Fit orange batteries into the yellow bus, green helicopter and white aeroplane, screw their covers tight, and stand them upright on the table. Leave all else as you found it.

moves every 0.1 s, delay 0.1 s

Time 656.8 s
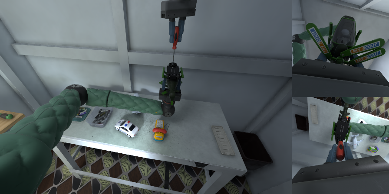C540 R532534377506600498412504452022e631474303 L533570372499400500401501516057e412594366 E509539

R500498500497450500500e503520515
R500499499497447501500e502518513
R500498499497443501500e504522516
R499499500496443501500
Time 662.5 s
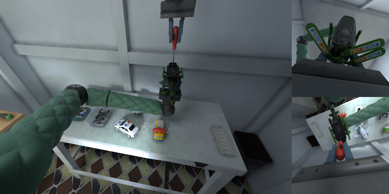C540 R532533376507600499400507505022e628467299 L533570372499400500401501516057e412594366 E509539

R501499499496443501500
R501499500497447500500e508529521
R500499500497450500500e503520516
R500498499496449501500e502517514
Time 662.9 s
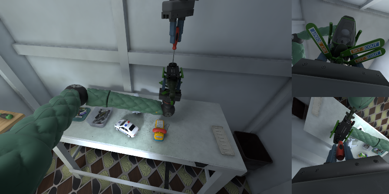C540 R532534377507600499429504430022e632476305 L533570372499400500401501516057e411594366 E509539

R500497499496445501500
R500499500496443501500e504528520
R500500501496443501500
R499499501497442501500e502527519
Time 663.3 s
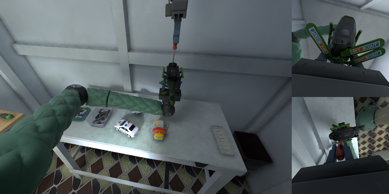C540 R533533377506600498503498400022e635486311 L533570372499400500401501516057e412594366 E509539

R498499500497442501500e500524517
R498498499496441500500
R498499499496441500500e499527518
R497499500496442501500
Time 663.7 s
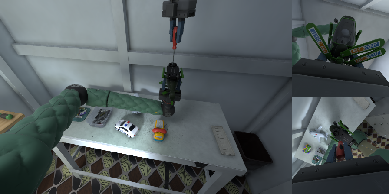C540 R532533378507600498579493438022e636495316 L533570372499400500401501516057e412594366 E509539

R497499499496442501500e498525516
R498499499496442501500
R498498498496444501500e497522513
R498499498497458501500e497513509
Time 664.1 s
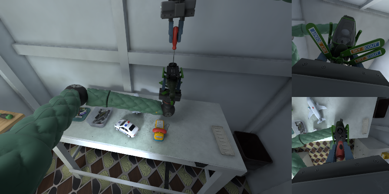C540 R532534378507600498598494520022e636504321 L533570372499400500401501516057e412594366 E509539

R498498498499477500500e497503504
R499498498500491500500
hold
hold
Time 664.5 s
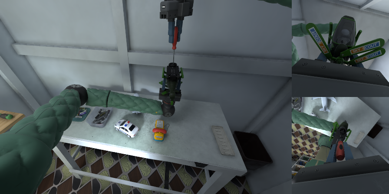C540 R531534378507600499587495549022e636504321 L533570372499400500401501516057e412594366 E509539

R499499499500500500500
R499499499
hold
hold
R499499499500502500500
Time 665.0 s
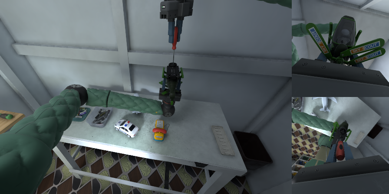C540 R531534378507600498587495550022e636504321 L533570372499400500401501516057e412594366 E509539

R499501500500504500500e497502503
R500504500500506500500
R500506499501508500500
R501505499502522500500
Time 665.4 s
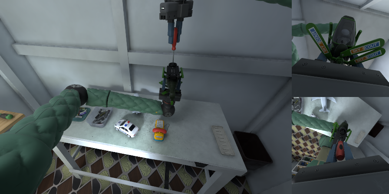C540 R531535378507600498590495543022e636504321 L533570372499400500401501516057e412594366 E509539

R502503499503542499500e499492497
R502502498504555499500e498485493
R502501498504559499500e497484493
R501502497504558499500e496485494
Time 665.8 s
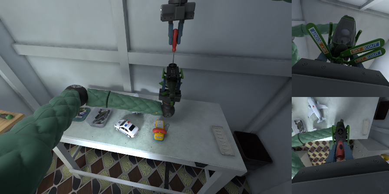C540 R532536378506600498598494482022e637497316 L533571372500400500401500516057e411595365 E509539

R502502497504559499500e496484493
R501502497504559499500e495484493
R501502497503559499500e494483493
R500502496503558499500
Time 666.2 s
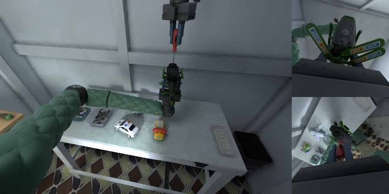C540 R533535378506600499549496413022e636487311 L533570372499400500401501516057e412595366 E509539

R500502496504559499500e492482493
R499502496504559499500e490480492
R499502496503558499500e488479492
R498502496503558499500e486480492
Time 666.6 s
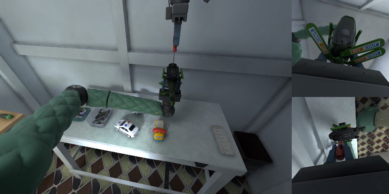C540 R533536377506600498465501406022e633477305 L533571372499400501401501516057e412595366 E509539

R498502496504558499500e485480492
R497503497504559499500e483479493
R497502498503558499500e480478493
R497502498503558499500
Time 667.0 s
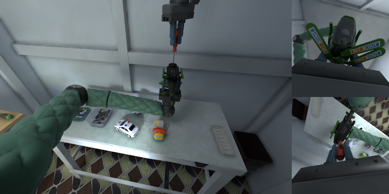C540 R532536376507600499406506466022e626465298 L533571372499400501401501516057e412595366 E509539

R497502498504558499500e477479492
R497503499504558499500e473476491
R497502499504559499500e471476491
R498502500504559499500e469477491
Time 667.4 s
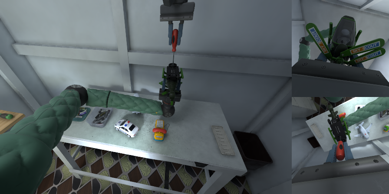C540 R531536376507600498413507549022e616453291 L533571372499400501401501516057e412595366 E509539

R498502500504558499500e466478491
R499499500503541500500
R499493499501518500500e495502506
R501493499499491500500e516520520
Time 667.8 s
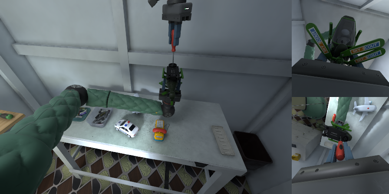C540 R531535377507600498465504593022e609446286 L534570372499400500401501516057e412594366 E509539

R503496498498469501500e525528525
R503498498497457501500e526530525
R502498497497449501500e523530525
R501498496496445501500
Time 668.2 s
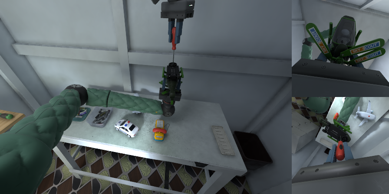C540 R531534377507600498426506567022e619456293 L534570372499400500401501516057e412594366 E509539

R501498496496442501500e521533525
R502498498496443501500e517532523
R502498499496441501500e515532523
R502499500496441501500
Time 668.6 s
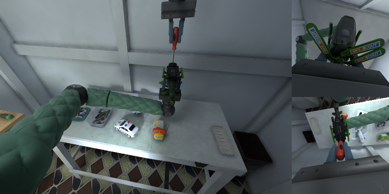C540 R532533376506600498401506486022e629468300 L533570372499400500401501516057e412594366 E509539

R502499500496442501500e511531522
R501499500496442501500e507525518
R500498500497448501500e503519515
R500498500497451501500e503520515
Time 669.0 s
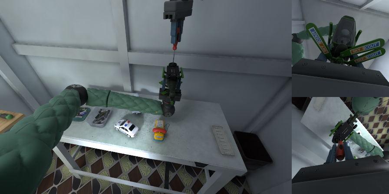C540 R533534377506600498446502416022e633478305 L533570372499400500401501516057e411594366 E509539

R500498500497450501500
R499499501497445501500e503528520
R499500502496443501500e501526519
R498499501496441501500
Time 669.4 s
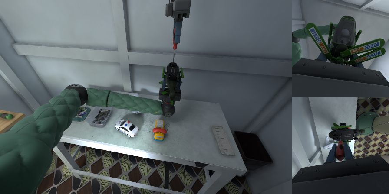C540 R533534378506600498520497402022e635487311 L533570372499400500401501516057e412594366 E509539

R498499500496441501500e500527519
R498499500497442501500
R497498500497443501500e498525517
R497499499496441501500e497524516
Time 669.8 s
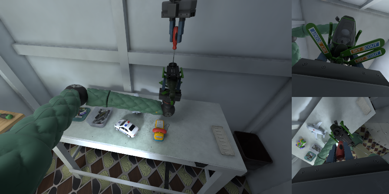C540 R532534378506600498588494453022e637497317 L533570372499400500401501516057e412594366 E509539

R497498499496441501500
R496499498496442501500e496525516
R497499498497454501500e496518512
R498498498499473500500
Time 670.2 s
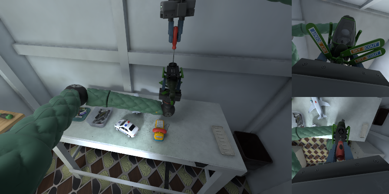C540 R531534378507600498593495536022e636504321 L533570372499400500401501516057e412594366 E509539

R499498498500489500500
hold
hold
R500499499500501500500
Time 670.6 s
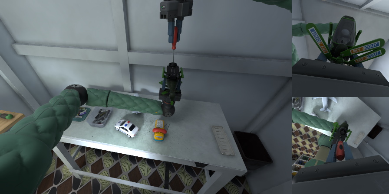C540 R531534378507600498586495550022e636505322 L533570372499400500401501516057e412594366 E509539

R500504500499504500500e498501502
R500509500499509500500e498495499
R501506500501520500500e499486494
R501503499502532499500e498486494
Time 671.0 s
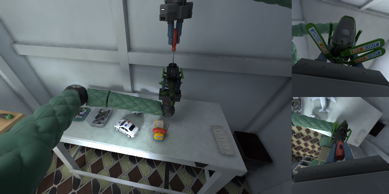C540 R531536379506600497593495536022e636501319 L533571372500400501401500516057e412595365 E509539

R501501498503539499500
R501502498503548498500e497488495
R502502499503555498500
R502502498504558498500e496483492
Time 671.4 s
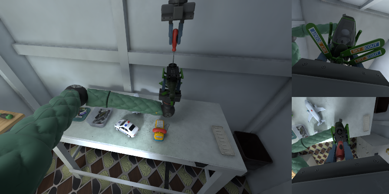C540 R532536379506600497595493469022e636493315 L533571372500400500401500516057e412595366 E509539

R502502497504560498500e495481491
R501501496504559498500e494481491
R501502496504558498500e493482492
R500502496503554498500e492483493
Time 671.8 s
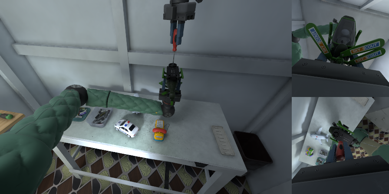C540 R533536378506600497537495407022e634483309 L533571372500400500401501516057e412595366 E509539

R500502496503550498500e493490498
R499503496503550498500
R499503496503555498500
R499502496504558498500e487481493
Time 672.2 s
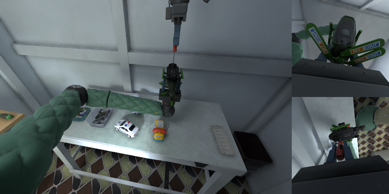C540 R533536377506600497461499408022e632476305 L533571372499400500401501516057e412595366 E509539

R498502495504559498500e483476490
R497502496503559498500e481477491
R497502497503559498500e478477492
R497502498504558498500
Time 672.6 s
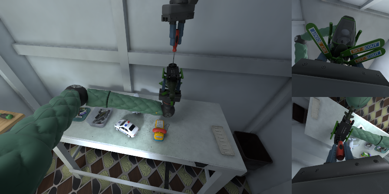C540 R532536377506600497404505471022e625464297 L533571372500400500401501516057e412595366 E509539

R497503498504559498500e474477492
R497503499503560498500e469475491
R497502499503560498500
R497502499504559498500e466477491
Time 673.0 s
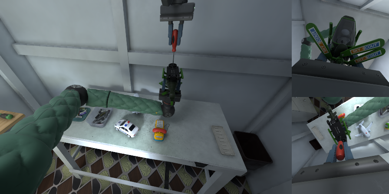C540 R531536377506600497417507555022e615452290 L534571372499400500401501516057e412595366 E509539

R498503500504560498500e461476490
R498499500503547498500
R499494499502523499500e489498504
R501493498500494500500
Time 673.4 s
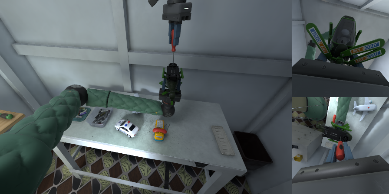C540 R531535378507600497466505594022e605443284 L534570372499400500401501516057e412594366 E509539

R503495498498465501500
R503497497496447502500e531532527
R503499497496442502500e529533527
R502498497496442502500e526533526
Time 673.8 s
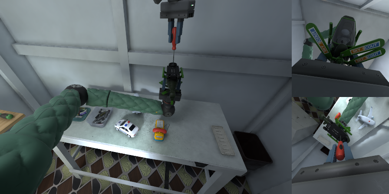C540 R531534377506600497415507552022e616453291 L534570372499400500401501516057e412594366 E509539

R502498497496442502500e524533526
R502498497496443502500
R502498498496443502500e517534525
R502499500496442502500e514532524
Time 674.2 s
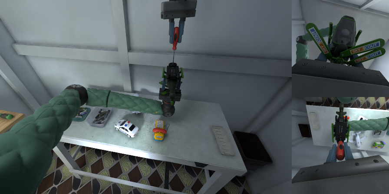C540 R532534377506600497405505468022e627466299 L533570372499400500401501516057e412594366 E509539

R501499500497442501500
R501499501497441501500e511532523
R501499501496442502500e507530521
R500498501496442502500
